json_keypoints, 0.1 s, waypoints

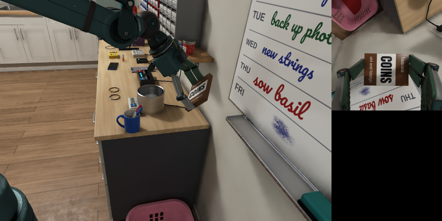R 667 -400 290, 37 -47 -80, 92 27 27, 139. Camera -29 -674 676, 73 42 -54, 52 -85 5
{"arm": {"points": [622.4, -343.3, 385.9, 593.8, -421.6, 268.5, 740.9, -378.4, 311.9]}}

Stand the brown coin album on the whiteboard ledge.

{"arm": {"points": [587.1, -403.6, 384.5, 572.6, -499.3, 281.4, 706.0, -442.6, 318.7]}}
